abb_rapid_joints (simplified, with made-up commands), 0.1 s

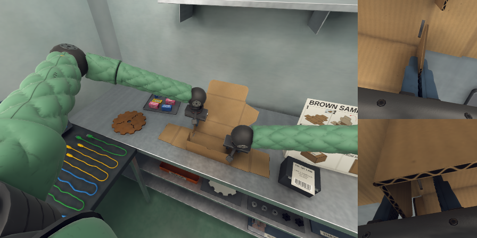R joints 86 38 -114 123 47 -73 100, 657 -87 23, 40 -2 -91, 6 100 0, 46. L joints 92 41 -112 112 73 -67 72, 730 131 65, 18 -1 -98, 8 100 0, 2. Torso joints 663. Base. Camera 142 27 657, 69 24 -69, 33 -95 0
T_ROB_R: MoveAbsJ [86.3,37.9,-113.6,122.7,47.2,-72.6,100.4], v10, fine, tool0;
T_ROB_R: g_MoveTo 45.7;
T_ROB_L: MoveAbsJ [92.3,40.7,-111.8,112.0,72.8,-66.7,71.7], v10, fine, tool0;
T_ROB_L: g_MoveTo 2.1;
Set_torso [663.0];
Set_base [0.0,0.0,0.0];

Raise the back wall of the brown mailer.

T_ROB_R: MoveAbsJ [85.9,37.8,-113.9,122.8,45.6,-72.9,101.3], v20, fine, tool0;
T_ROB_L: MoveAbsJ [91.7,42.5,-113.2,117.4,58.8,-64.8,80.4], v300, fine, tool0;
T_ROB_L: g_MoveTo 0.1;
Set_torso [661.7];
